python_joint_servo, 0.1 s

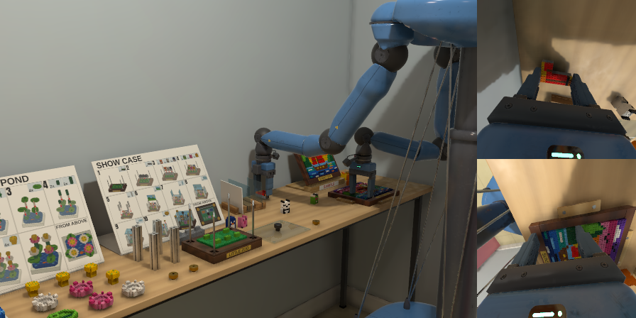R joints -47 -7 112 0 -106 137, 289 11 46, 0 0 -100, 100 0 0, 72. L joints 4 27 66 0 -93 82, 596 256 36, 0 0 -100, -100 6 0, 59. Torso joints 661. Base. Camera -801 1725 603, 71 -67 -21, -69 -72 0
right.servo_j([-0.829, -0.121, 1.960, -0.003, -1.842, 2.398])
right.gripper.move(0.072)
left.servo_j([0.078, 0.475, 1.151, 0.000, -1.627, 1.437])
left.gripper.move(0.059)
torso.move(0.661)
base.move(0.000, 0.000, 0.000)

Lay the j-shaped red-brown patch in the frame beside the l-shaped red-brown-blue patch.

right.servo_j([-0.793, -0.146, 2.016, -0.003, -1.872, 2.362])
left.servo_j([0.070, 0.463, 1.261, 0.000, -1.723, 1.432])
left.gripper.move(0.049)
